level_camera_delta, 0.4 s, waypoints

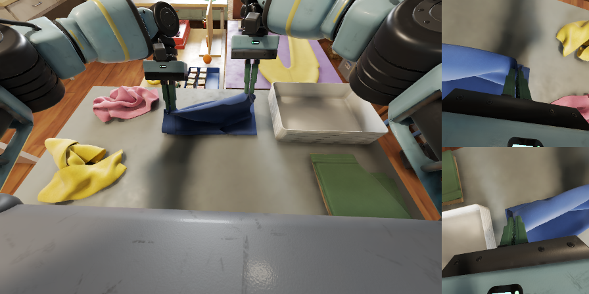R 81 277 357, -1 87 -49, -100 1 3, 4. L -156 331 344, -1 81 -59, -100 1 3, 5. Base. Camera 426, 0 86 51, 100 0 0

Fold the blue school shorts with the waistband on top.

R499479458485500500496 L500485480496500500495
